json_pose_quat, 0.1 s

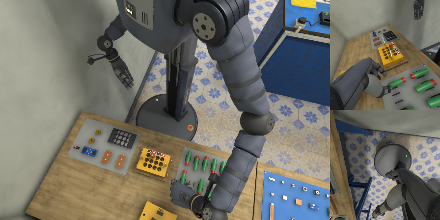R 175 -112 71, 9 92 -37, -8 -36 -93, 96, tips 15 -12 123, 21 106 124, 4 106 125, -13 107 122, -28 104 102. L 349 407 65, -29 -13 -95, -46 89 2, 15, tips 15 -26 125, 15 -68 125, 7 -43 74, -10 -40 66, -21 -39 60. Base. Camera 424 392 847, -31 -30 -90, -68 73 -1
{"right": {"position": [0.175, -0.112, 0.071], "rotation": [0.561, -0.826, 0.061, -0.014], "gripper": 0.096, "thumb": [0.015, -0.012, 0.123], "index": [0.021, 0.106, 0.124], "middle": [0.004, 0.106, 0.125], "ring": [-0.013, 0.107, 0.122], "little": [-0.028, 0.104, 0.102]}, "left": {"position": [0.349, 0.407, 0.065], "rotation": [0.159, 0.236, -0.958, 0.029], "gripper": 0.015, "thumb": [0.015, -0.026, 0.125], "index": [0.015, -0.068, 0.125], "middle": [0.007, -0.043, 0.074], "ring": [-0.010, -0.040, 0.066], "little": [-0.021, -0.039, 0.060]}, "base": [0.000, 0.000, 0.000]}

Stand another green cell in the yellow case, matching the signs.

{"left": {"position": [0.349, 0.413, 0.041], "rotation": [0.235, 0.230, -0.943, 0.059], "thumb": [0.016, -0.026, 0.125], "index": [0.015, -0.067, 0.125], "ring": [-0.010, -0.040, 0.065], "little": [-0.021, -0.039, 0.059]}}
